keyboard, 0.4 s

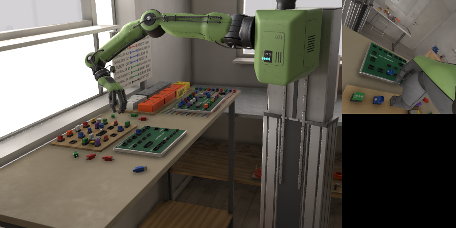R -231 443 1493, 2 99 -15, 70 -12 -71, 28, tips 15 25 124, 24 68 125, 7 69 125, -10 40 66. Base. Camera 545, -1 30 95, 100 4 0

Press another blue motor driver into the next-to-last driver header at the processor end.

> f41 w1
